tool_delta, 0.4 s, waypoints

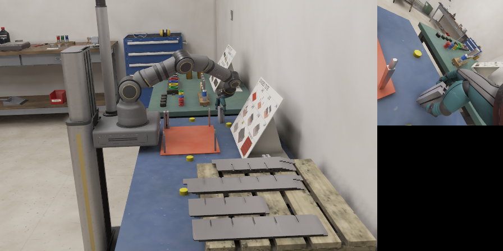R 152 598 1992, 0 100 0, -40 0 92, 46, tips 13 10 105, 20 68 106, 5 69 106. Base. Camera 1444, -1 32 95, 100 3 0

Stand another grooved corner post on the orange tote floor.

R500500500500500500474t500514500i500488500m500487500
